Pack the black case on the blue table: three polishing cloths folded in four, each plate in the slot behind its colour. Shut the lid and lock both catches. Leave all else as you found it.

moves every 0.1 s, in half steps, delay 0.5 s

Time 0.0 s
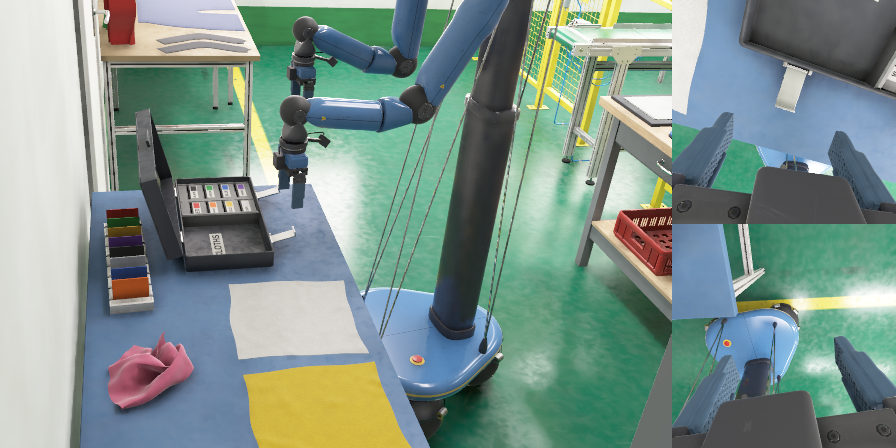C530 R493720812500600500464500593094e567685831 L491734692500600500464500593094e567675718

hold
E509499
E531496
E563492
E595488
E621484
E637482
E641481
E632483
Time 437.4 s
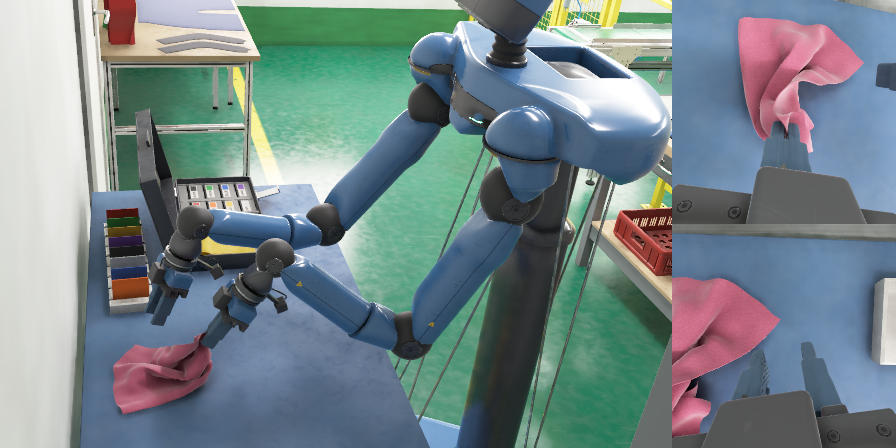C530 R423758589465592482454500589034e511720638 L455750564445583488478500598002e557741568

hold
hold
R500500498
hold
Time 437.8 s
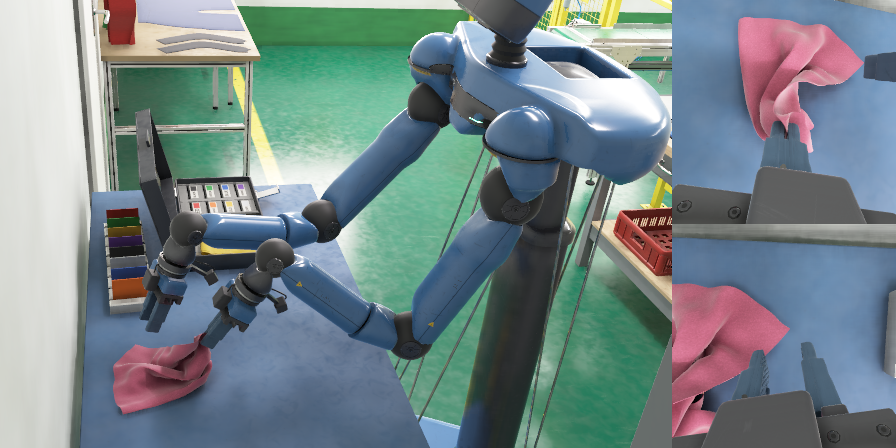C530 R422759587466592482453500588034e510718637 L455750564445583488478500598002e557741568

hold
R500498500
hold
R494506490503506497500
R486518472505516489500
R480528463505516489500
R479532464 L500500498
R484532474
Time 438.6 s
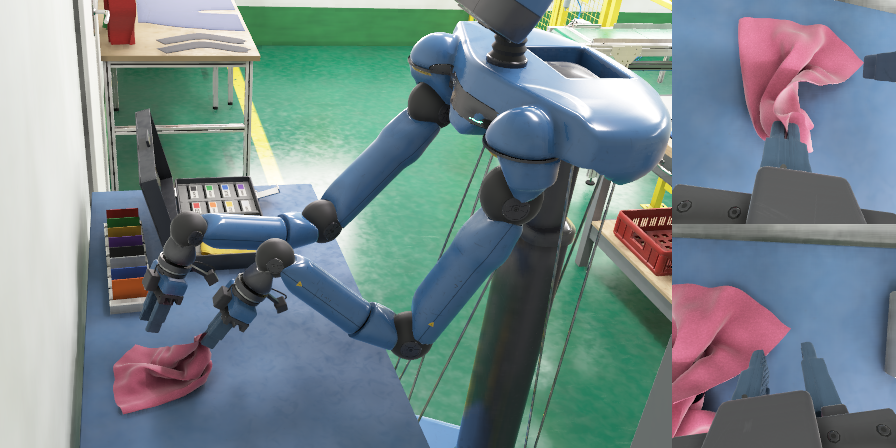C530 R422759587465592482453500588034e510718637 L455750564445583488478500598002e557741568

R490528483500500500500
R494520492
R495514497
R496508499
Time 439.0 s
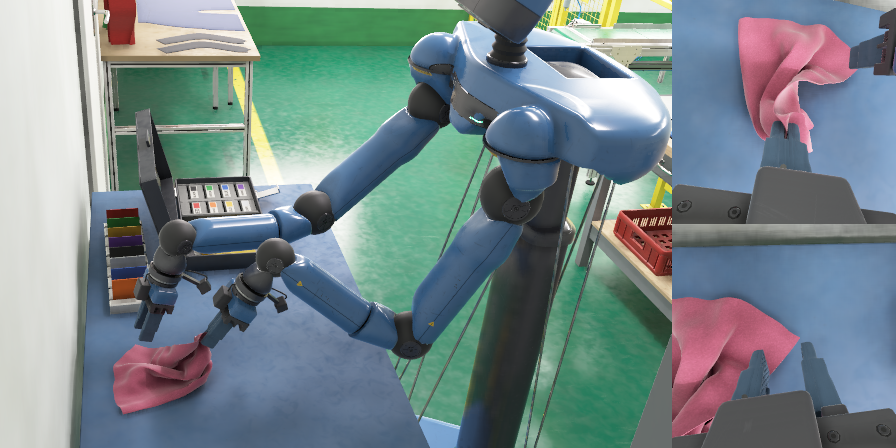C530 R419763582470594487461500592034e505708631 L455750564445583488478500597002e557741568

hold
hold
R502502500500500500497
hold
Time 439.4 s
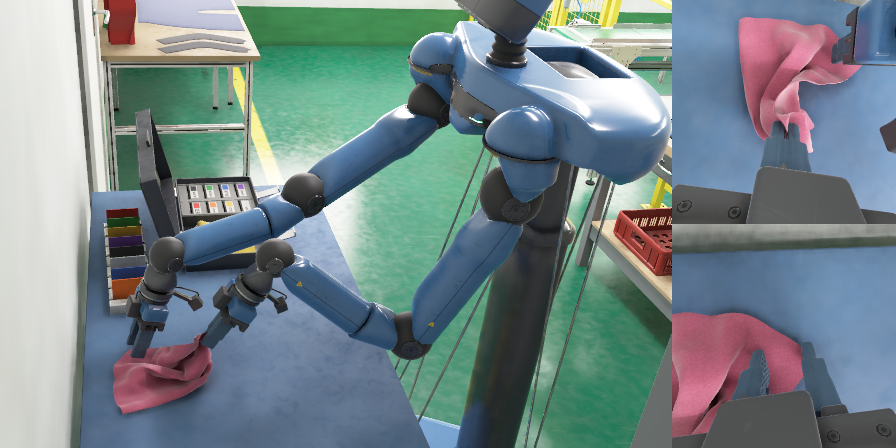C530 R416769577470595488462500592034e499696627 L455750564445583488478500598002e557741568

hold
R500502500500500500508
hold
hold
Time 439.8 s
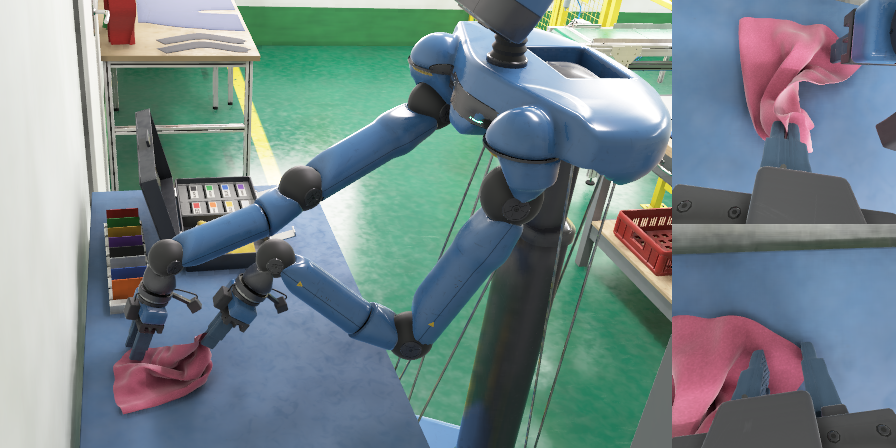C530 R416770577470595487461500592034e498692626 L455750564445583488478500598002e557741568

R502502500500500500497
hold
hold
R500502500500500500508
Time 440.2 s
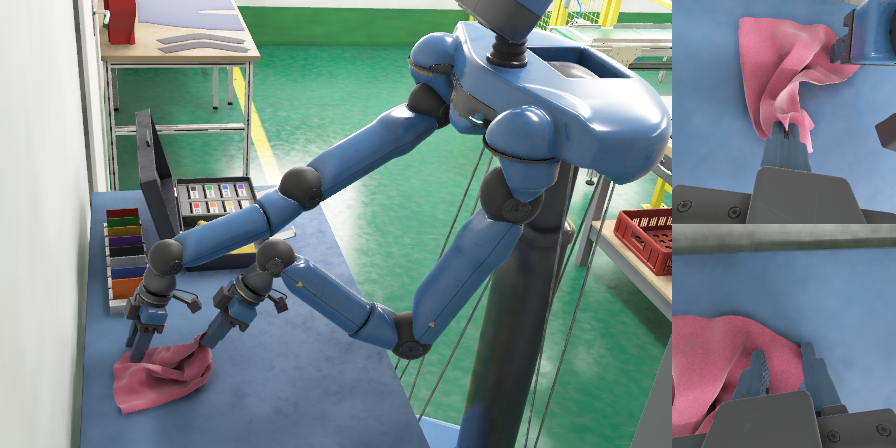C530 R416770577470594488461500592034e498692626 L455750564445583488478500598002e557741568

hold
hold
hold
R501502502500500500497
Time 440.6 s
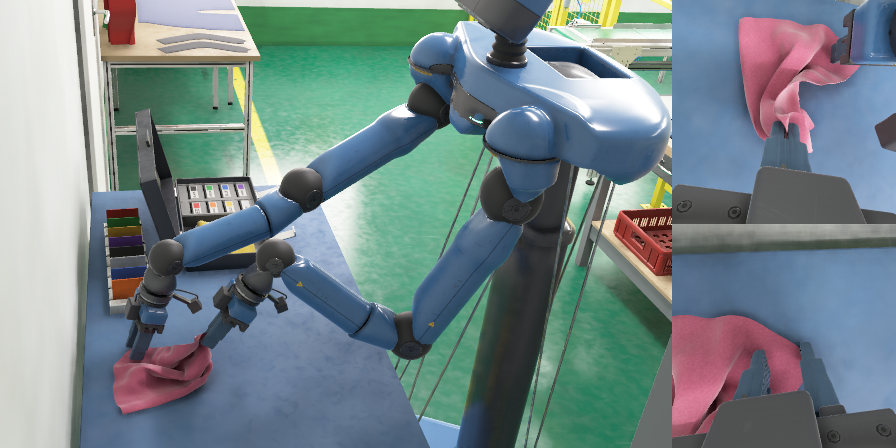C530 R416770577470594488461500592032e498693626 L455750564445583488478500598002e557741568

hold
hold
R500502500
hold
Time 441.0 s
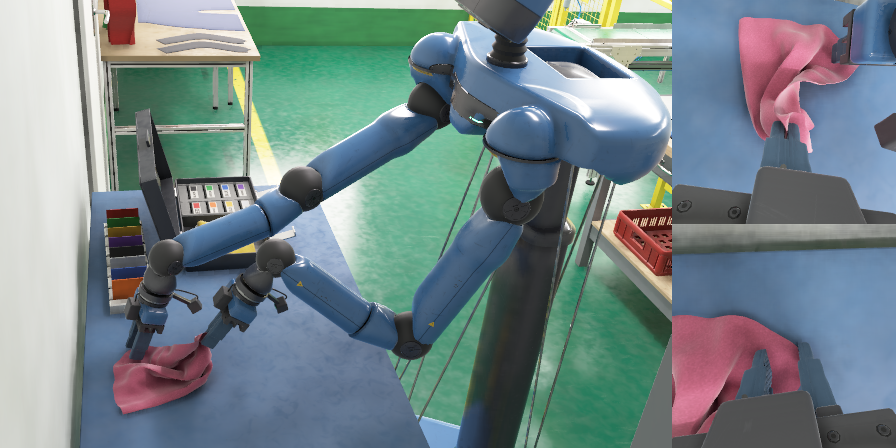C530 R416770577469594488461500592029e498692626 L455750564445583488478500598002e557741568

R500502500500500500497
hold
R500502500499500498497
hold
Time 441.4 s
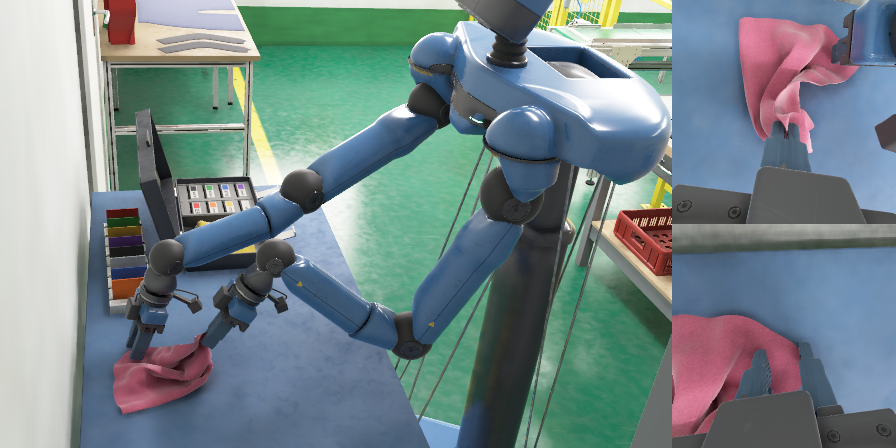C530 R416770577469594488461500592027e499694626 L455750564445583488478500597002e557741568

R500502500500500500497
hold
R502502500500500500497
hold
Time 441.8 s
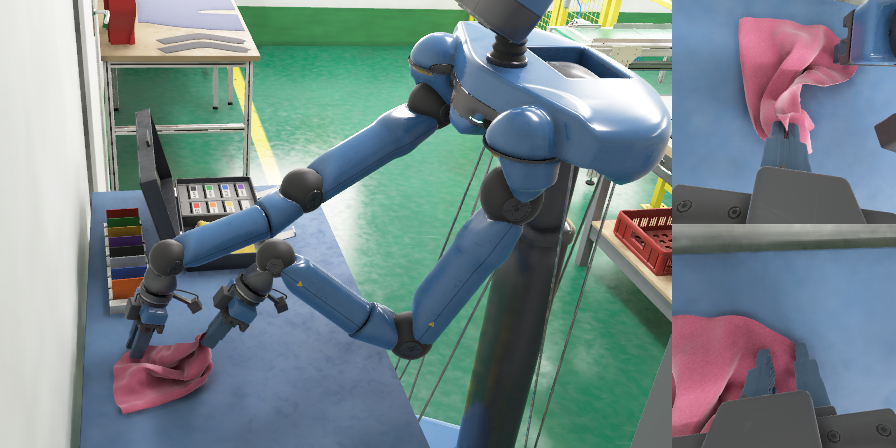C530 R416770577470594488461500592020e498692626 L455750564445583488478500598002e557741568

R500502500500500500497
hold
R500502500500500500497
hold
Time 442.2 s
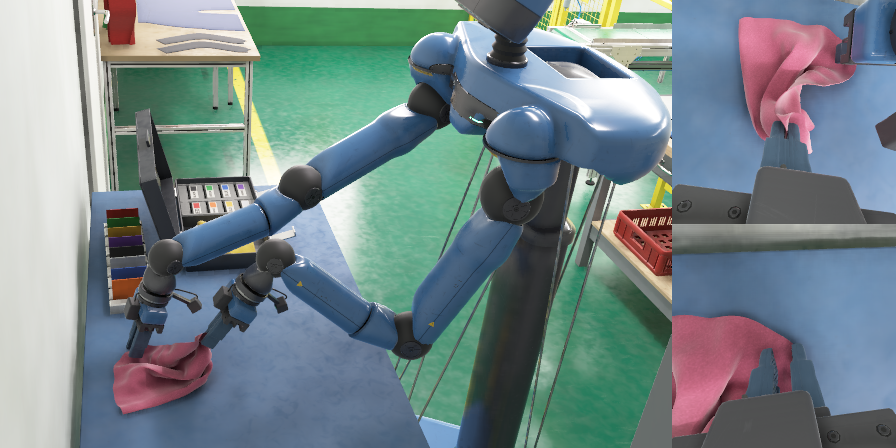C530 R416770577470595487462500592017e498691626 L455750564445583488478500598002e557741568

R500502500500500500497
hold
hold
hold
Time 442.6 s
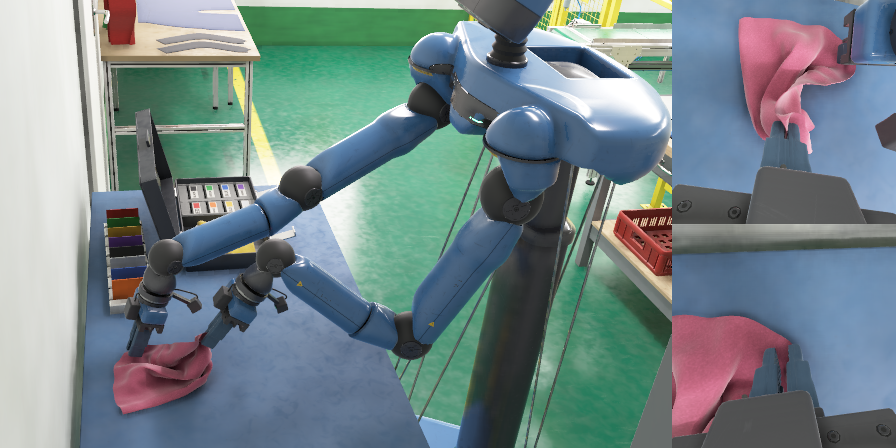C530 R416770577470595488462500592011e498692626 L455750564445583488478500598002e557741568

hold
hold
hold
hold
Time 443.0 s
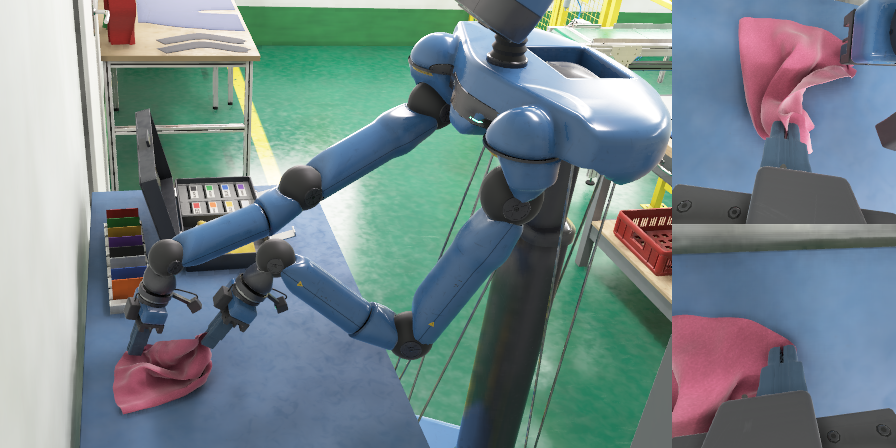C530 R416770577470595488462500592002e498692626 L455750564445583488478500598002e557741568

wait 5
R502500500 L500500500498502500500
R503490503500504502500 L500496498498504500500
R507476506499508504500 L503492497496506499500
R510462510499512506500 L506488493494510499500
R513452515498514508500 L508484492492512498500
R515450516498518508500 L510484492490514498500
R516454518496520507500 L510484492488516497500
R517460522490524506500 L510486492488518497500
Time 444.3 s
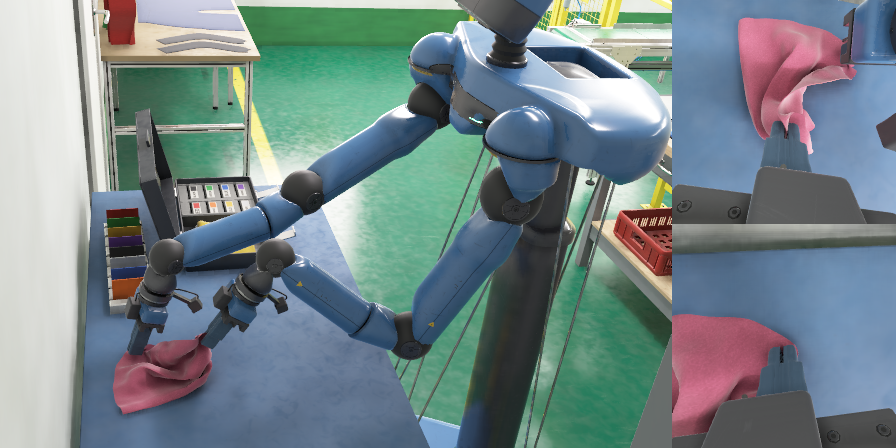C530 R416769578469594488463500593002e500697627 L455750563445583488479500598002e557741568

R518466527487528505500 L512486494486520499500
R519466531485530505500 L513486495484520498500
R521466532485528505500 L513484495484520498500
R520468529485528505500 L513484495486522497500
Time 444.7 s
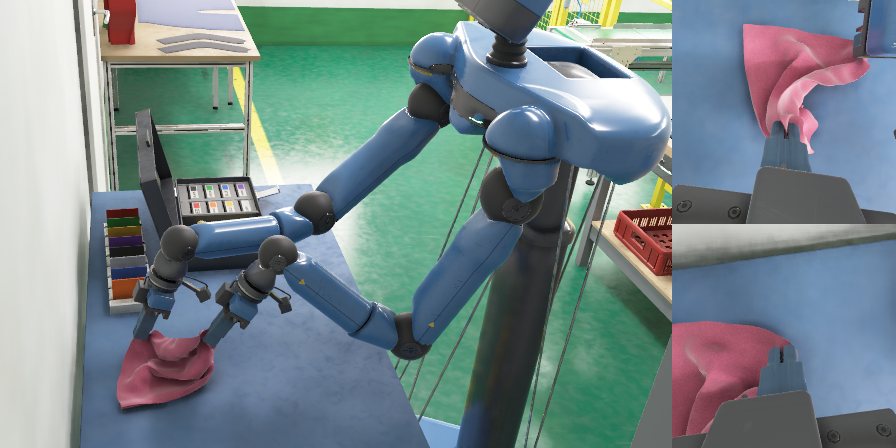C530 R419760580463593490473499596002e507710630 L457747562445583488488507599002e557741567

R520470527485528505500 L513486495486522497500
R520470527485528503500 L513486495486522499500
R522472528483528502500 L513486495484522498500
R526476529483528502500 L513486497482522498500
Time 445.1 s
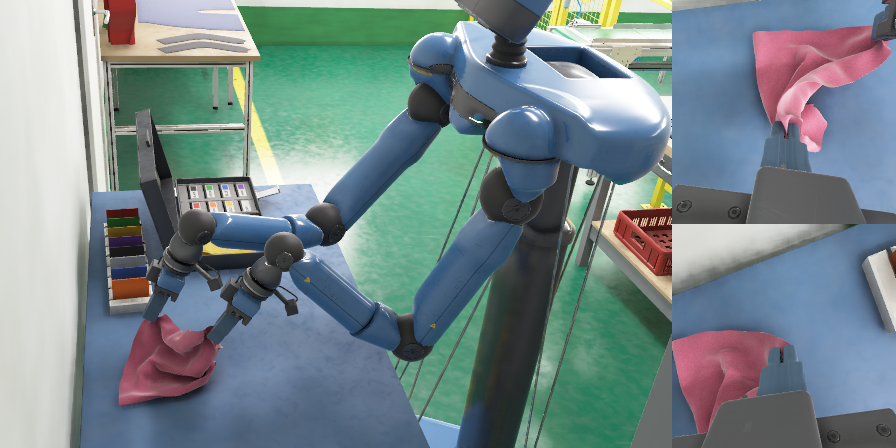C530 R423752586457590490493508599002e513719635 L459744560445582487503517598002e558741567

R529478527483528502500 L515484497482522498500
R529478527483528502500 L515484497484524498500
R529478527482526500500 L513484497484524498500
R527478527482526500500 L513486499482522496500
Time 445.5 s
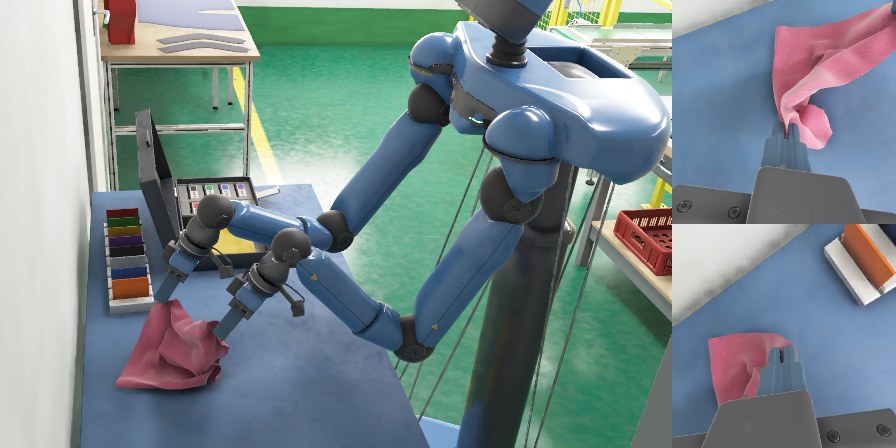C530 R428745593452587488514520597002e518725639 L462741559444582488520528594002e559741566

R529478527483528502500 L513486499482522498500
R529480527483528502500 L513486499482524498500
R529480527482526500500 L513484499484524498500
R530482523482526500500 L511486498482524498500
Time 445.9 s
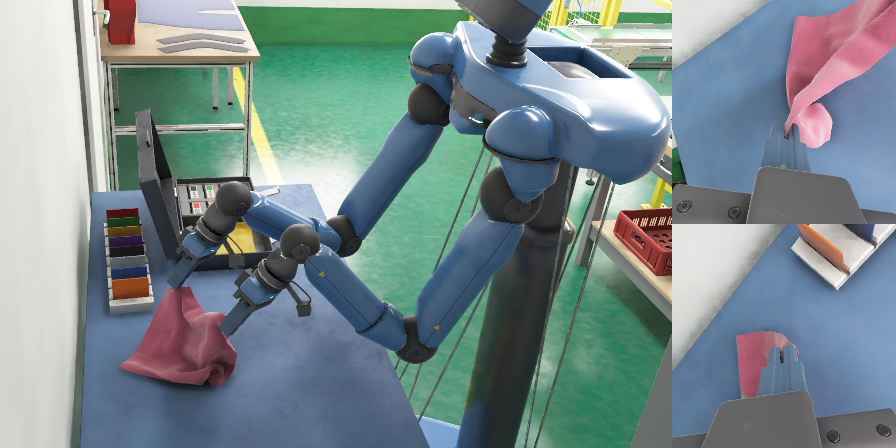C530 R434739599447584488533534588002e523730643 L465737558443581487537539584002e560742566

R532486520482526500500 L508488500482524498500
R535486518480526499500 L508488502482524498500
R535488518480526499500 L508486502480524499500
R535486518480524499500 L508486502480524499500
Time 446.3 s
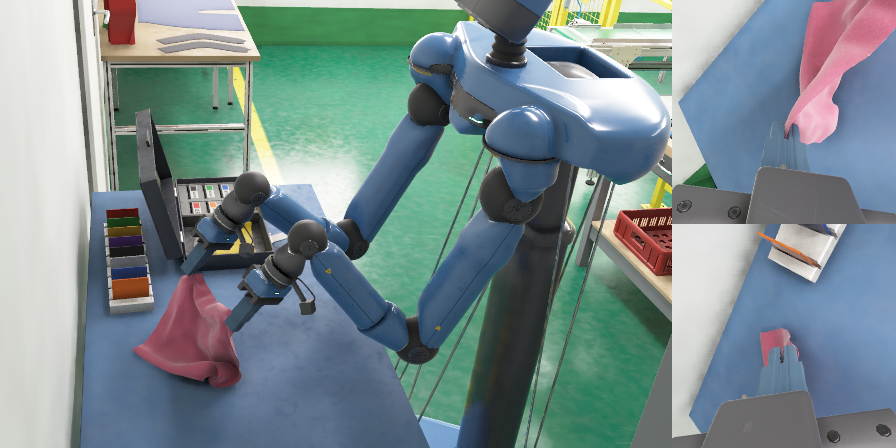C530 R440735605444582487550546574002e528734646 L468734558442580486551549570002e560742566

R535486518480524499500 L508486502482522498500
R535488518480526499500 L508486502482522498500
R533488518482526500500 L508488502482524500500
R527490515486520499500 L506490501484520500500
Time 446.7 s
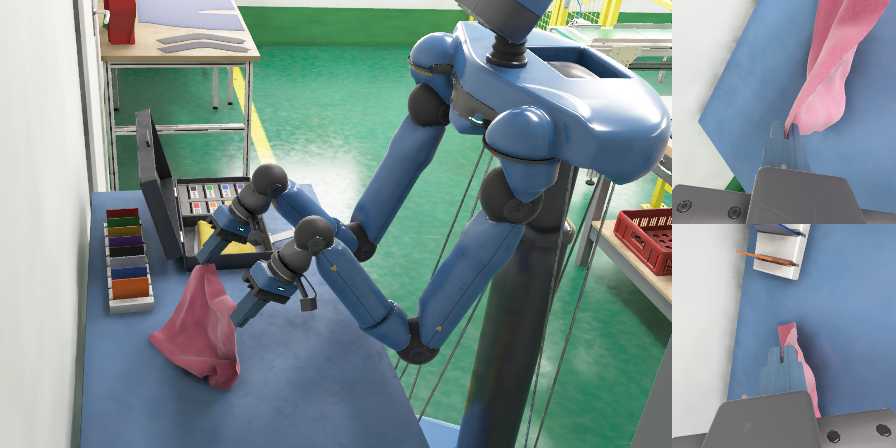C530 R448731610441580486563556554002e533738649 L470731558440579487564557552002e561742566

R520492511488514499500 L504492501490514500500
R509496506494508499500 L502496500494508499500
L500498500498502500500
R500500500
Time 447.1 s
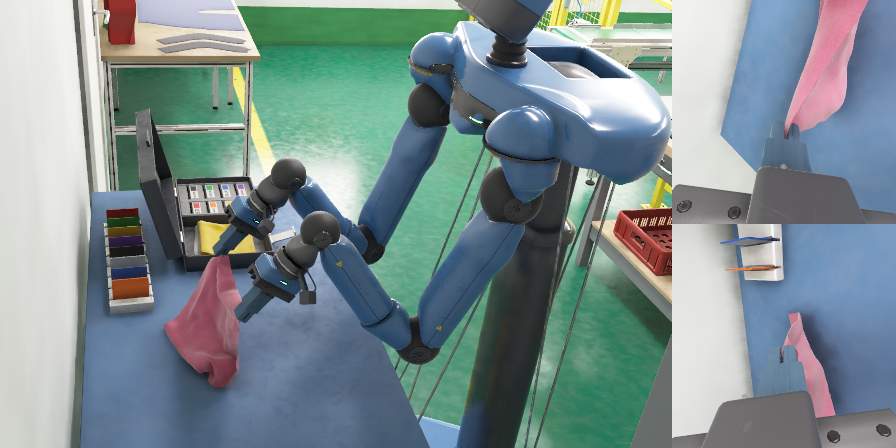C530 R455728614438577485571563531002e538740652 L472728558439578486572562531002e561742566

hold
hold
R500498500
R500492500e500494500 L502492500e500494500
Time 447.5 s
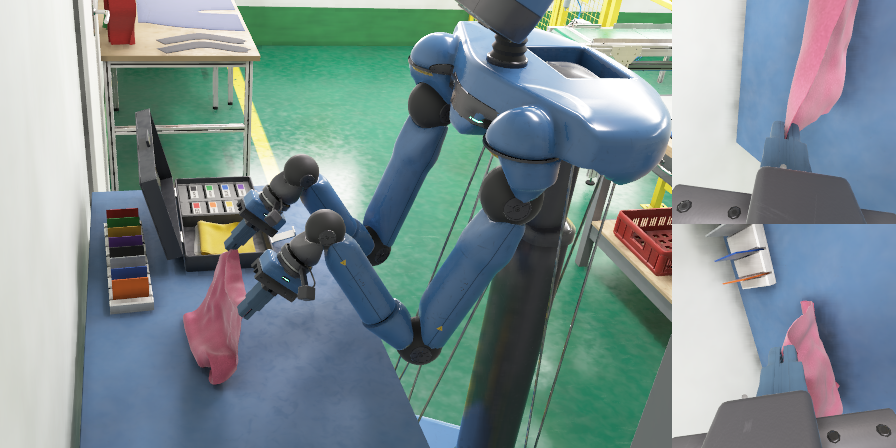C530 R460726616437577486575564517002e541742653 L473727559437577486575564517002e562742566

R500482500e502482500 L500482500e500482500
R500468500e502470500 L500470500e500468500
R500458500e498460500 L502458500e498460500
R502448500e495456497 L502448500e492456500
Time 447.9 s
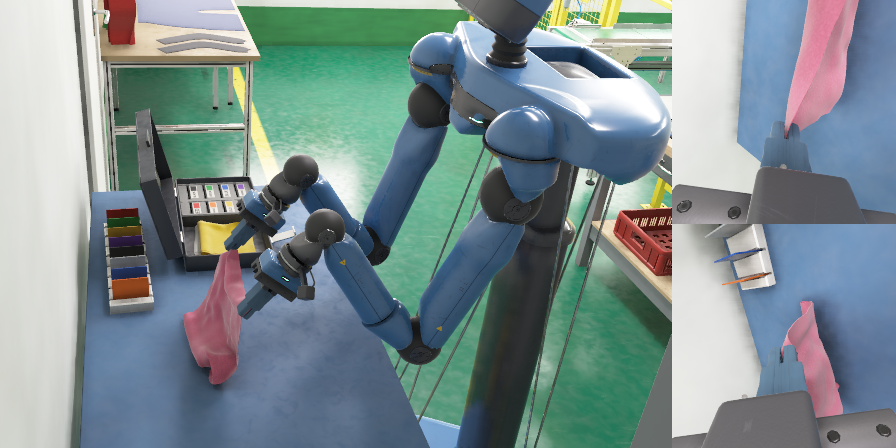C530 R460726616437577486575564517002e541742653 L473727559437577486575564517002e561742566

R502450500e495458497 L500450500e492456500
R500458500e500460500 L500458500e498460500
R500462500e502460500 L500462500e502460500
R500460500e501460502 L500460500e502460500
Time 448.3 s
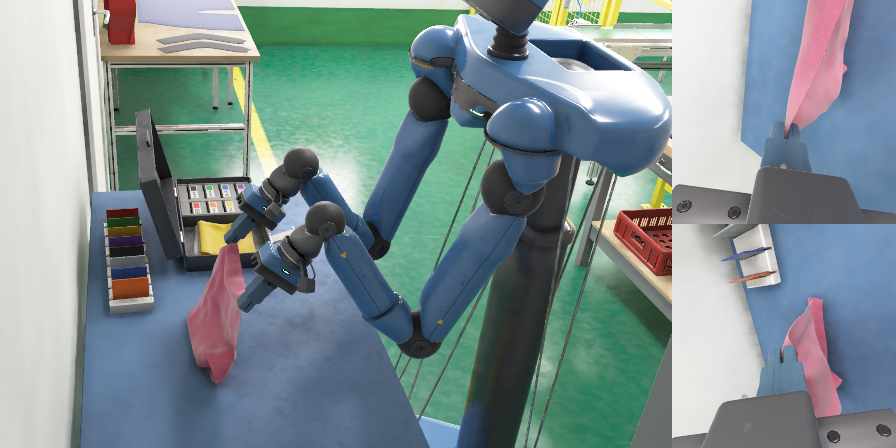C530 R460721616437577486575564517002e541738653 L473721559437577486575564517002e561739566

R500456500e500458500 L500456500e498458500
R500458500e500460500 L500458500e500458500
R500460500e501460502 L500460500e502460500
R500460500e501460502 L500460500e502460500
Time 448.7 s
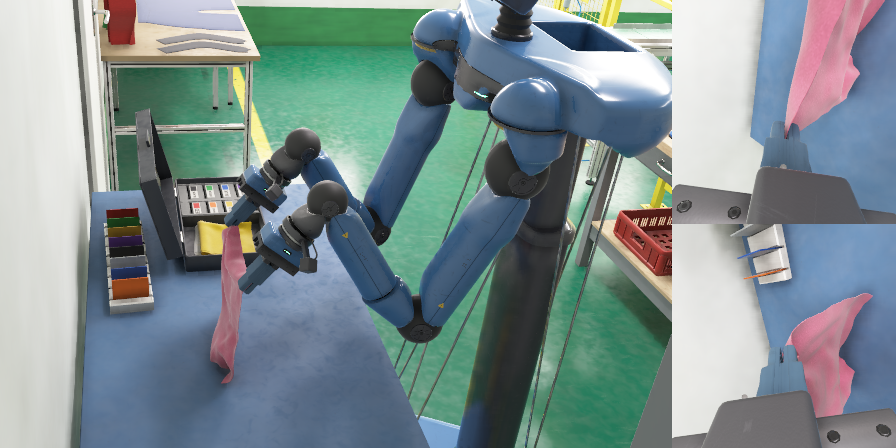C530 R460711616437577486575564517002e540728652 L473711559437577486575564517002e560729566

R500458500e502460500 L502458500e500460500
R500458500e500460500 L502458500e500460500
R500462500e503462503 L500462500e502460500
R502470500e509464506 L500470500e510462500
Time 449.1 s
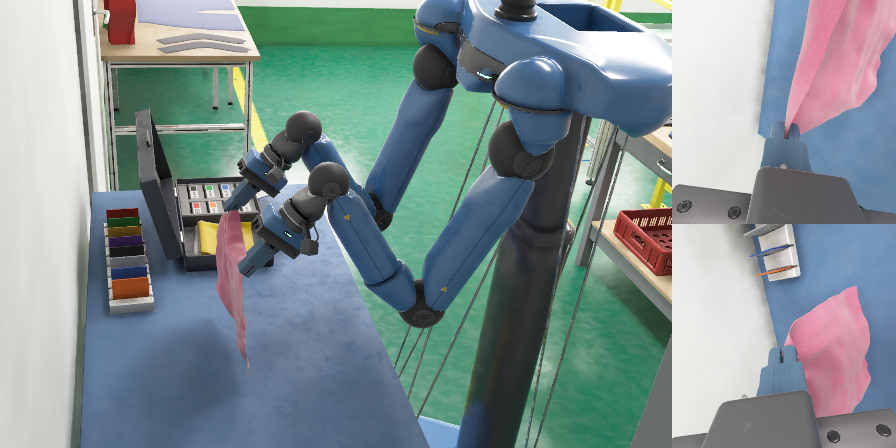C530 R460701616437577486575564517002e540719652 L473701559437577486575564517002e560720566

R502482500e509476506 L500482500e510474500
hold
hold
hold
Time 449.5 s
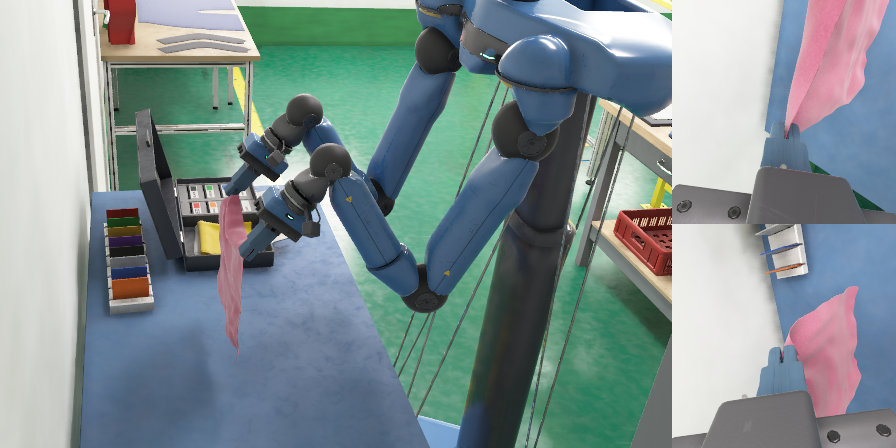C530 R460692616437577486575564517002e540710652 L473692559437577486575564517002e560710566

hold
hold
hold
hold
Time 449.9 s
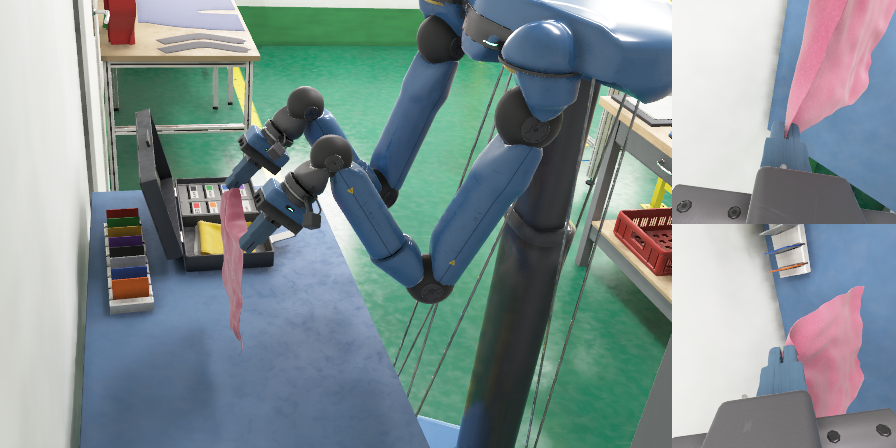C530 R460689616437577486575564517002e541704653 L473689559437577486575564517002e562705566

hold
hold
hold
hold
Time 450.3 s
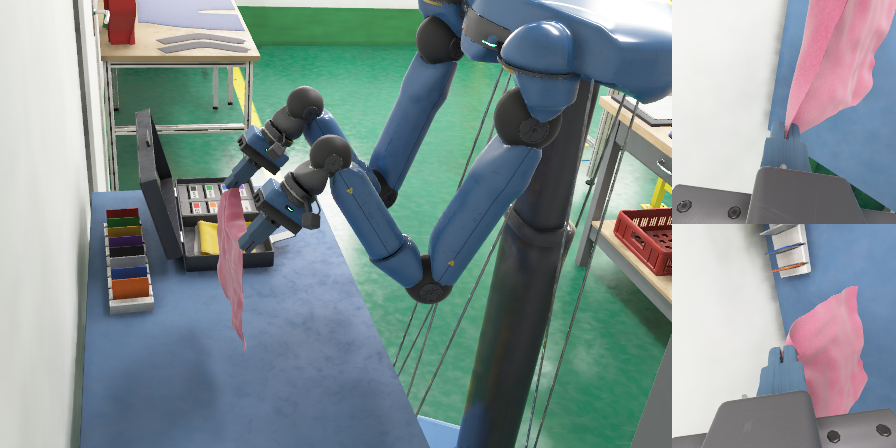C530 R460689616437577486575564517002e541704653 L473689559437577486575564517002e561705566

hold
hold
hold
hold
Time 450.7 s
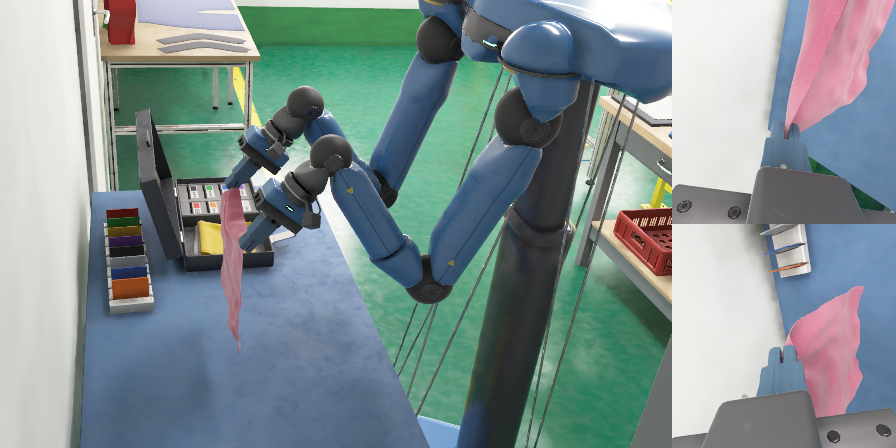C530 R460689616437577486575564517002e541704653 L473689559437577486575564517002e561705566

hold
hold
hold
hold
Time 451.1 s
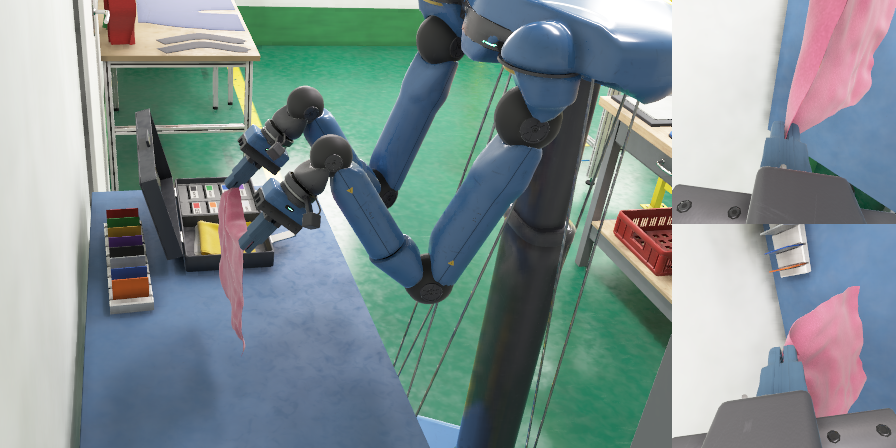C530 R460689616437577486575564517002e541704653 L473689559437577486575564517002e561705566

hold
R488502499 L488504499
R472506498 L474508496
R458512494499502498500 L461510493500500498500
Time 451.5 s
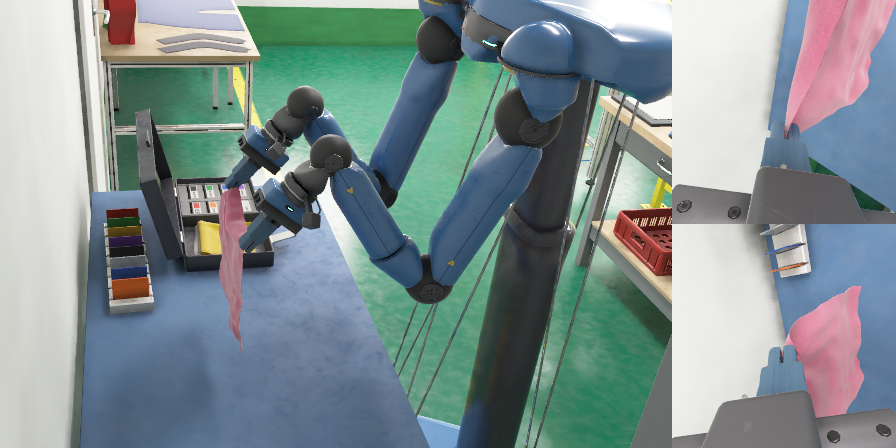C530 R460689616437577486575564517002e541704653 L473689559437577486575564517002e561705566

R450516493 L451514491
R446514494 L447514490500500498500
R446514494500500498500 L448514492
R448514492 L448514492500500498500
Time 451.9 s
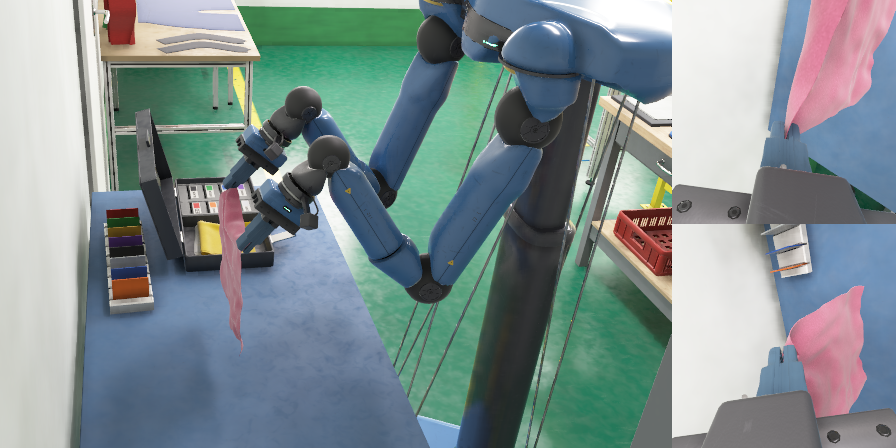C530 R458689616437577486575564517002e540704653 L471690558437577486575564517002e561705566

R450514495500500498500 L449514490
R452518495 L453518491500500498500
R454524494500500498500 L457526492500500498500
R461534493501500496500 L461534493501500496500
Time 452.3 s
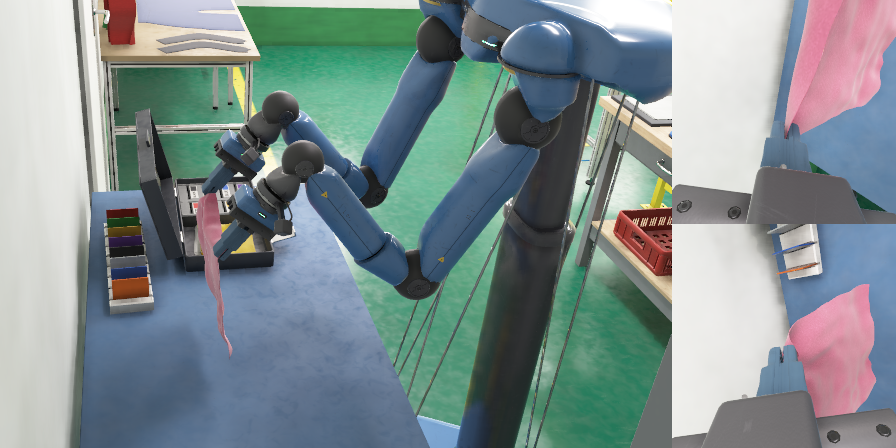C530 R447693615439578486576563516002e535702652 L460693556439578486576563517002e555702566

R467540492501500494500 L469542493501500494500
R479546493501500494500 L479544495501500494500
R492544498 L490544498
R516538504 L514538503
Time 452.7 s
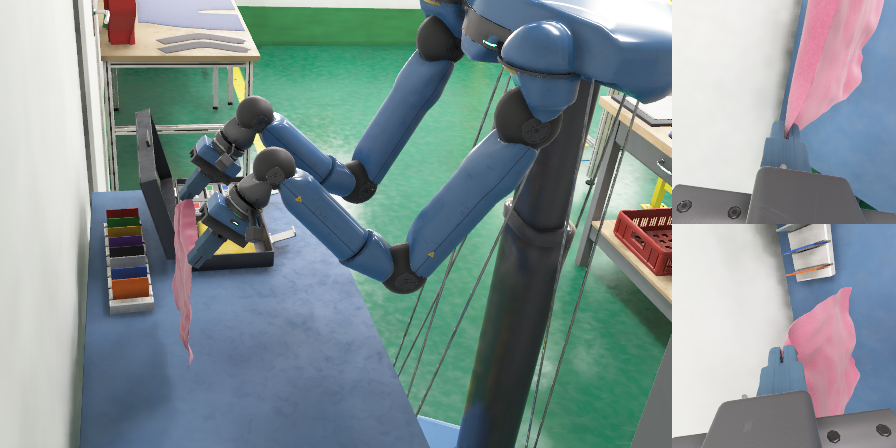C530 R435697613440579487577561517002e528698650 L449697555440579487577561518002e548699565

R535530508 L537530509
R547524511500500502500 L549522511499500504500
R551522512499500504500 L551522512
R551522510 L551524512498500501500
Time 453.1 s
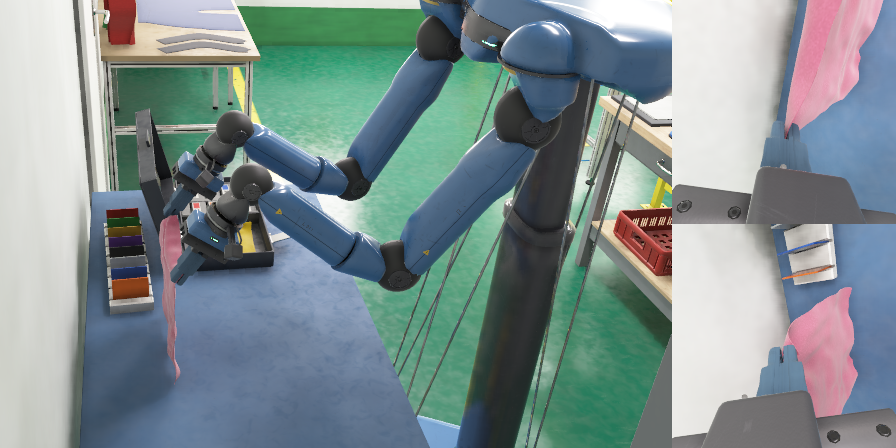C530 R429707612444582488580558517002e525696650 L442707553444582487580558518002e545697564

R549526509498500501500 L549526511498500501500
R545530510499500504500 L545530510500502502500
R543532510499500504500 L543532510499502504500
R543534510499500504500 L541534509499500504500
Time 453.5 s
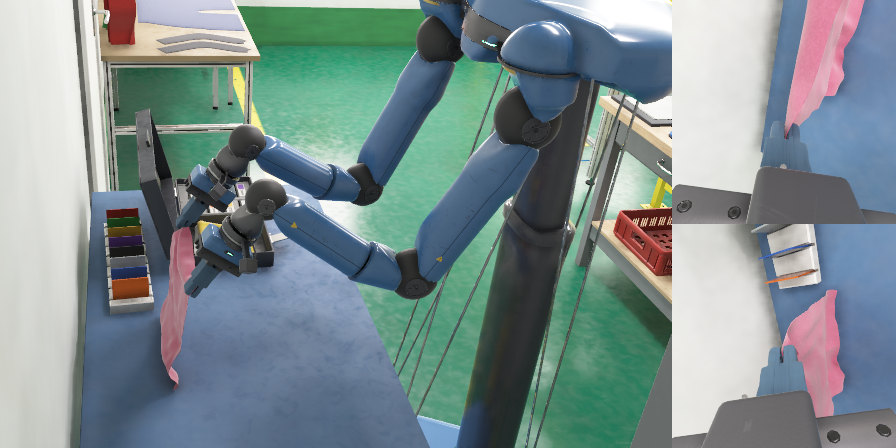C530 R436714614443581487579559517002e532701653 L450714555442581487579559518002e553702565

R541536509499500504500 L541534509499500504500
R541536509499500504500 L541536507499500504500
R541538509499500504500 L541536507499500506500
R539538507499500504500 L539538509
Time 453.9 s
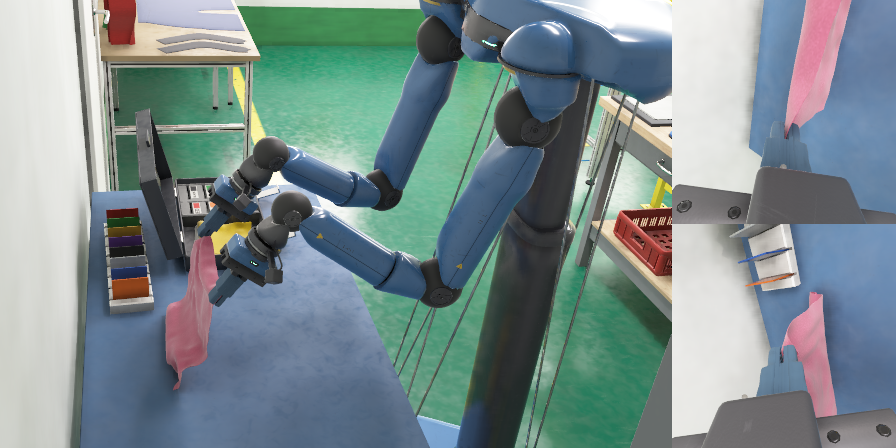C530 R447720616441579487577561517002e544706658 L460720557441580487578561517002e566707566

R537538509499500504500 L537540510499500504500
R535540508499500504500 L537540509499500504500
R535542508499500504500 L537540507499500504500
R537542509499500504500 L535542508499500504500
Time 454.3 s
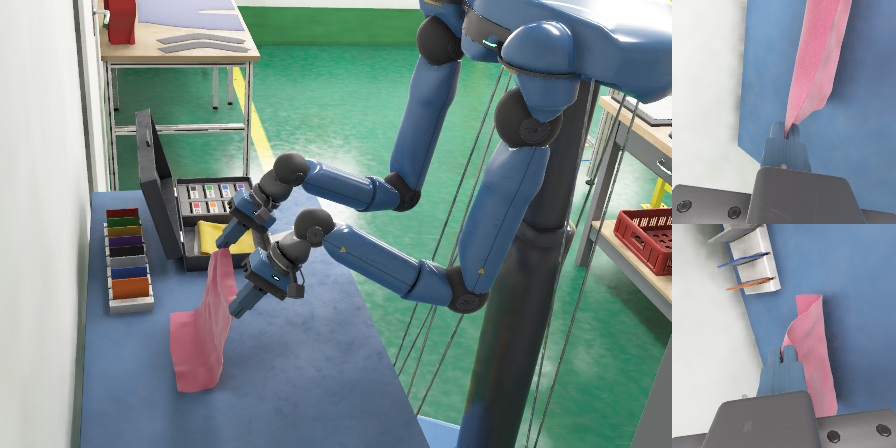C530 R456728618438577486576563516002e556709664 L470728559438577486576563517002e579709566

R537542509499500504500 L535542508499500504500
R537542509499500504500 L537542509499500504500
R535542508 L537542509499500504500
R535542508499500504500 L535542508
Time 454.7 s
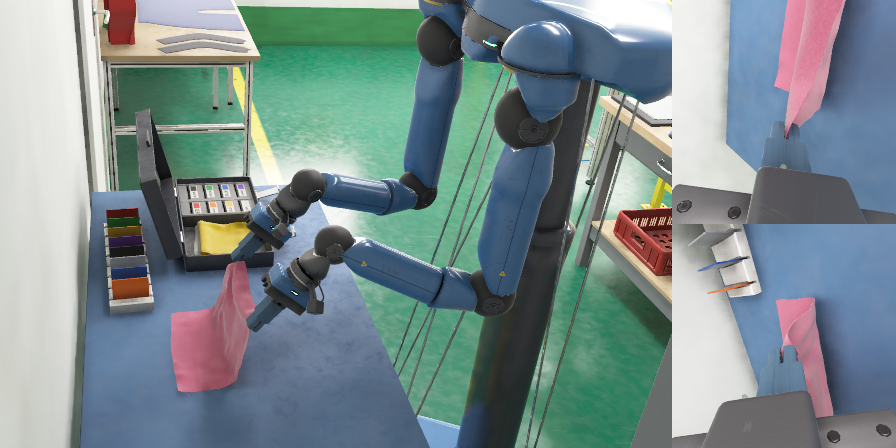C530 R465737619436575486574566516002e566710670 L478737561436575485574566516002e592710566

R536542506 L533542508500500502500
R533544508500500502500 L533542508499500504500
R533542508499500504500 L535544508
R535542508 L535542508500500502500
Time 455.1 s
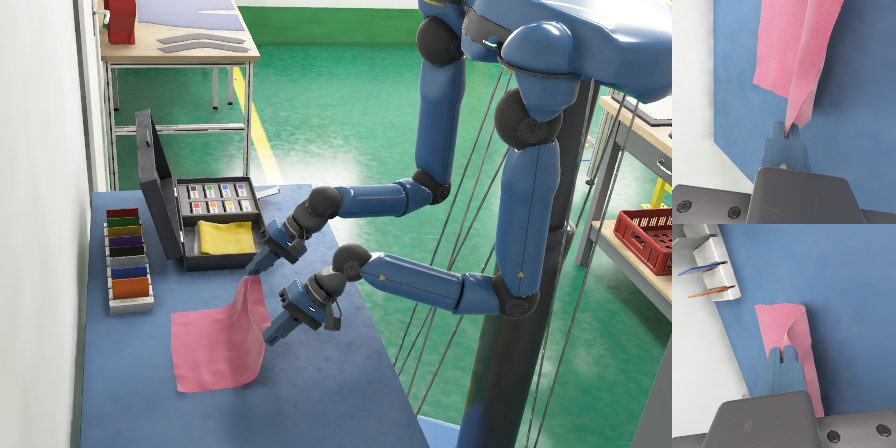C530 R473746621434573485572568516002e575710676 L486746563434573485572568516002e603710565

R536542506498500501500 L535542508500500502500
R539538509 L539538509
R543532510 L543532508
R537524509 L537524509
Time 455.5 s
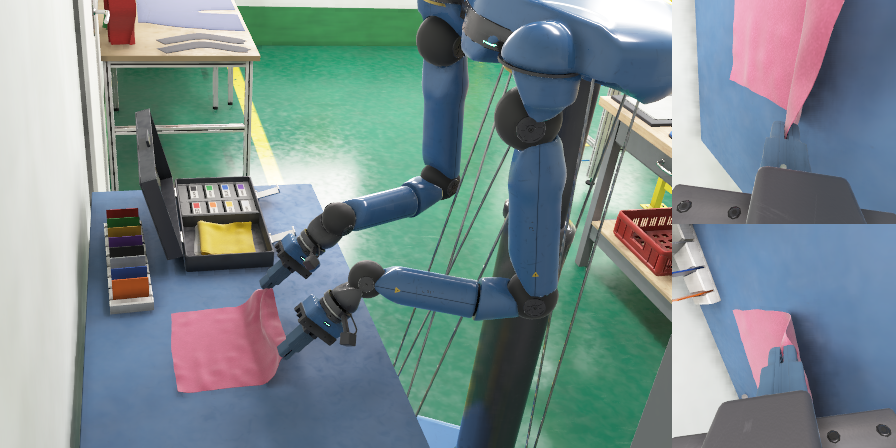C530 R480756623432572485570570515002e581709682 L494756565432572484570570516002e612708564

R527518506 L527518506
R514510503 L516508504
hold
R500500500
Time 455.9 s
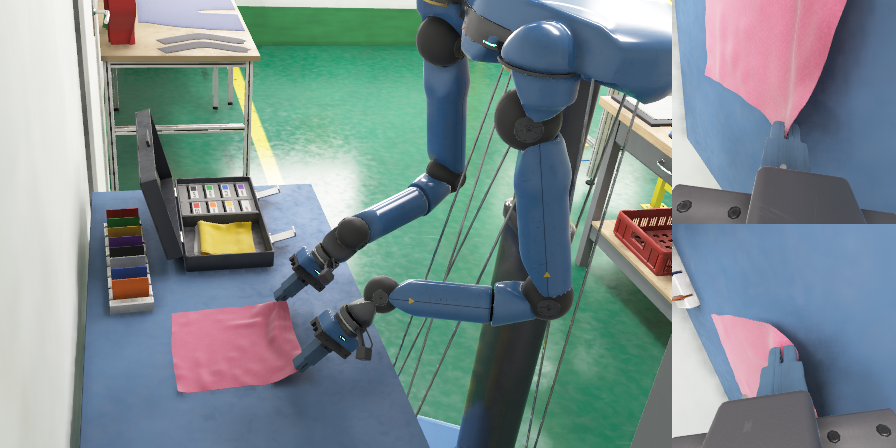C530 R489765625431571484569571515002e586707687 L502765567431571484569570515002e618706561

L498500500
L500500500500500502500
hold
hold
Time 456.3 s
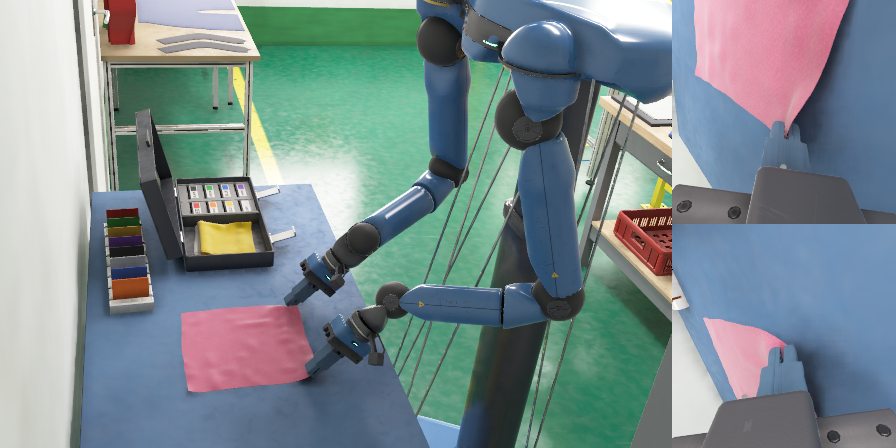C530 R494768626431571484569571515002e587706691 L508768568431571484569570515002e623705559

hold
R500500500500500500532 L498500500500500500532
L500500500
R502500500
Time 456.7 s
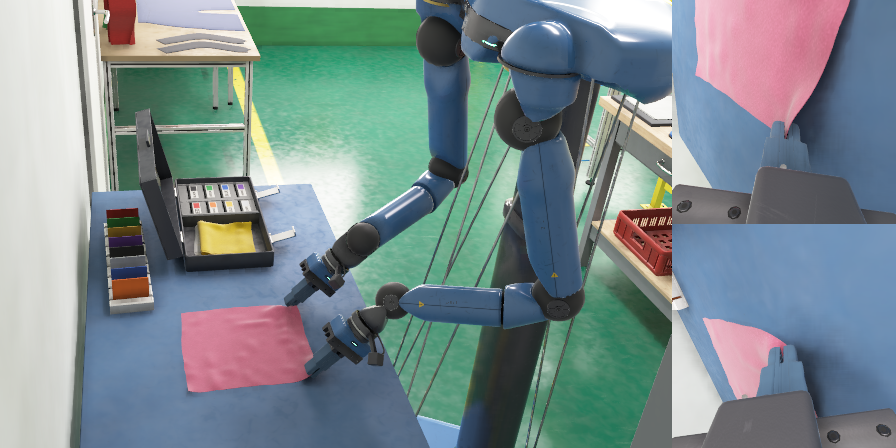C530 R494768626431571484569571515002e588706691 L507768568431571484569571515002e623705559

L502498500
hold
hold
R503512503502500499500
hold
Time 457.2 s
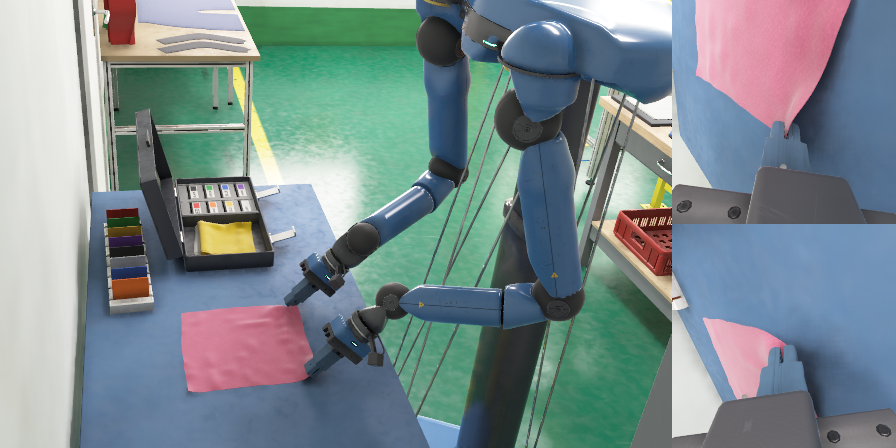C530 R494768626431571484569571515002e588706691 L507768568431571484569571515002e623705559

hold
hold
hold
hold
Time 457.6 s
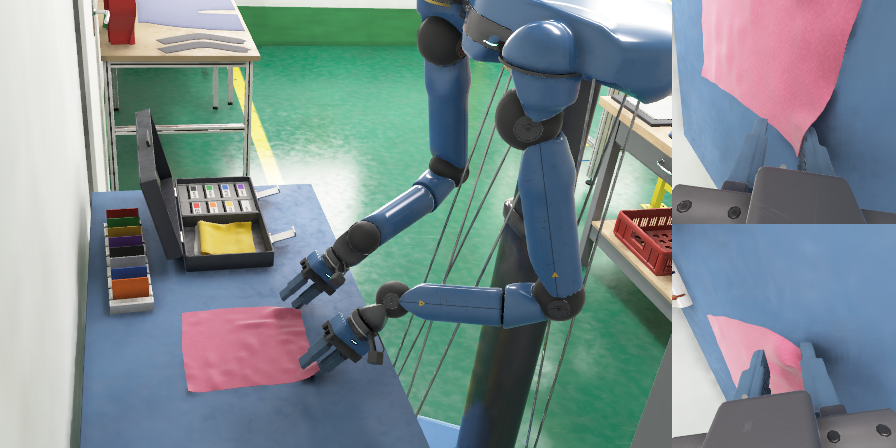C530 R494767625430570484568572514032e588706691 L507767568430570484568572515032e623705559

hold
R505508505503500497500 L512506501501500494500
R511502507503500495500 L519498504502500492500
R517494506504500491500 L527488506502500490500
R521482505502500490500 L527474506502500490500
R519470504502500490500 L523468505503500488500
R518462504503500486500 L514464503503502486500
